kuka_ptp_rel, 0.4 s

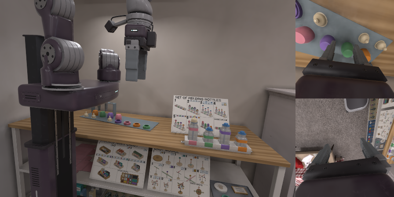R joints 12 -10 22 114 0 54 -12, 338 -246 438, -1 0 -100, 0 100 0, 94. L joints 119 75 13 53 0 38 -30, -184 634 85, -1 0 -100, -100 1 1, 56. Torso joints 865. Base. Camera 445 -680 455, -16 97 -17, 98 18 5

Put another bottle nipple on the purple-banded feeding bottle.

R: PTP_REL {A1 -0.25, A2 1.30, A3 0.02, A4 -1.13, A5 -0.06, A6 0.09, A7 0.29}
L: PTP_REL {A1 -0.47, A2 -0.83, A3 0.52, A4 0.92, A5 -0.39, A6 -0.75, A7 0.77}
SET_base({forward -88.5, left 1.4, turn_left -0.08})
